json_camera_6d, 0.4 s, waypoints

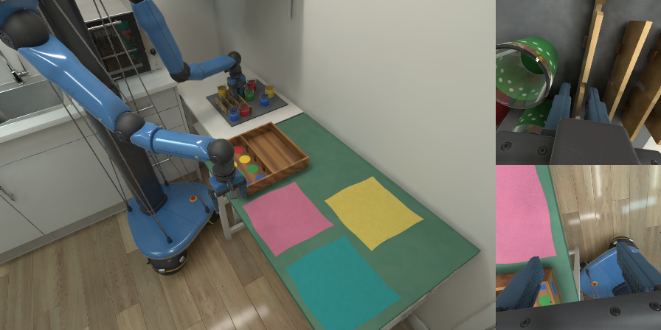R -60 119 952, 7 70 71, -86 40 -31, 94. L -56 -400 1634, 7 70 71, -87 39 -30, 22. Base. Camera 920, -7 -70 -71
{"right": {"position": [-0.060, 0.119, 0.952], "rotation": [0.507, 0.592, -0.626, -0.859, 0.403, -0.315], "gripper": 0.094}, "left": {"position": [-0.056, -0.400, 1.634], "rotation": [0.485, 0.601, -0.635, -0.872, 0.391, -0.295], "gripper": 0.022}, "base": [0.000, 0.000, 0.000]}

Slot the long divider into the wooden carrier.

{"right": {"position": [-0.060, 0.119, 0.952], "rotation": [0.507, 0.592, -0.626, -0.859, 0.403, -0.315], "gripper": 0.094}, "left": {"position": [-0.057, -0.399, 1.635], "rotation": [0.485, 0.601, -0.635, -0.872, 0.390, -0.296], "gripper": 0.003}, "base": [0.000, 0.000, 0.000]}
